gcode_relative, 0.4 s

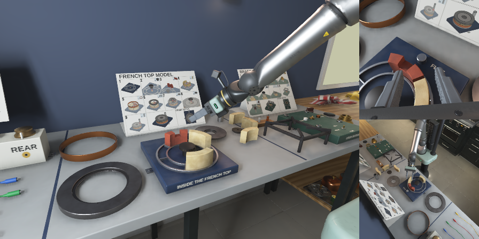R 538 334 1005, 60 53 -60, 66 -75 -1, 45. Base. Camera -44 668 1236, 85 -39 -34, -42 -91 1

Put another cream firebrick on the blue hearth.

G91 G1 X0.1 Y-0.6 Z15.3 A0.0 B-0.5 C-0.1 S48.0
